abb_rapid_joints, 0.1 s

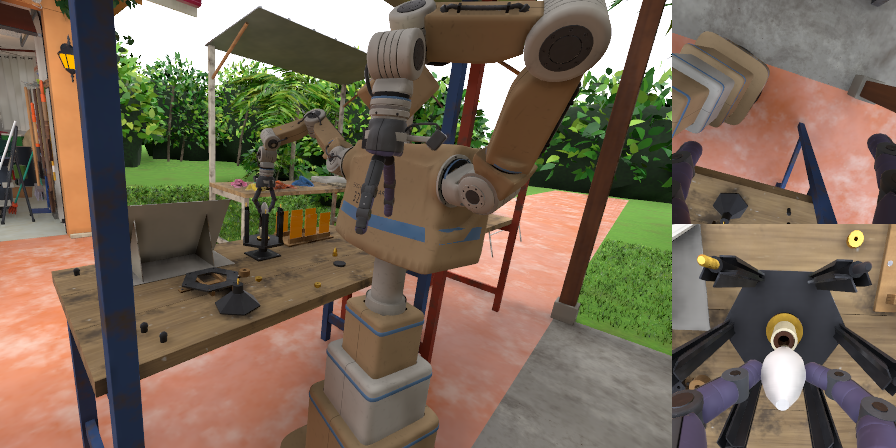R joints 18 122 -48 98 -58 26 -106, 173 -651 214, 2 0 -100, -97 -25 -2, 29, tips 0 -24 146, 0 22 147. L joints 156 34 -122 110 -83 51 9, 315 283 410, 0 0 -100, 82 57 0, 126, tips 0 75 146, 0 -74 147. Torso joints 544. Base. Camera 640 673 515, -52 -82 -24, -85 52 9
T_ROB_R: MoveAbsJ [18.3,121.9,-47.6,98.1,-57.8,26.0,-106.4], vmax, fine, tool0;
T_ROB_R: g_MoveTo 29.4;
T_ROB_R: Set_thumb [0.0,-23.8,145.8];
T_ROB_R: Set_index [0.0,22.3,146.5];
T_ROB_L: MoveAbsJ [155.6,34.0,-122.0,110.4,-83.4,50.7,9.0], vmax, fine, tool0;
T_ROB_L: g_MoveTo 126.1;
T_ROB_L: Set_thumb [0.0,75.0,146.2];
T_ROB_L: Set_index [0.0,-74.0,146.6];
Set_torso [544.3];
Set_base [0.0,0.0,0.0];

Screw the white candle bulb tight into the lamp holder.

T_ROB_R: MoveAbsJ [18.6,120.7,-48.9,98.3,-56.7,24.4,-106.0], vmax, fine, tool0;
T_ROB_R: g_MoveTo 14.5;
T_ROB_R: Set_thumb [0.0,-12.9,142.7];
T_ROB_R: Set_index [0.0,5.8,141.4];
T_ROB_L: MoveAbsJ [155.6,34.1,-122.0,110.5,-83.4,50.6,9.0], vmax, fine, tool0;
T_ROB_L: Set_thumb [0.0,75.0,146.1];
Set_base [-0.1,-0.1,0.0];
